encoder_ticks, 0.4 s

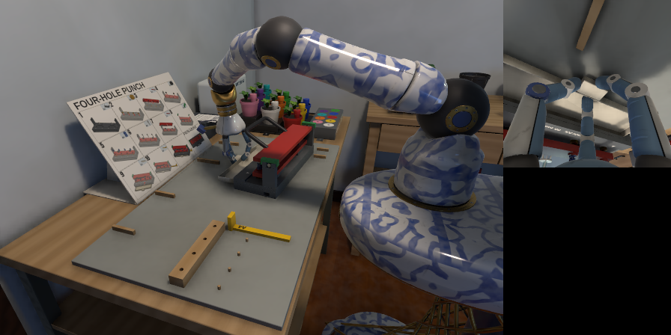R joints -7 67 -51 71 45 69 52, 575 -196 28, -13 -3 -99, -11 -99 5, 23, tips 0 -17 146, 18 11 146, -17 10 146. Torso joints 521. Base. Camera 211 643 453, 31 -84 -45, -94 -34 -3
1965,2805,1471,2860,2554,2831,2645,23,0,-17,146,18,11,146,-17,10,146,521,0,0,2048

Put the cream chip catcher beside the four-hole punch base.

1950,2784,1469,2909,2558,2806,2633,8,-1,-6,140,-6,3,134,6,2,133,520,0,0,2048
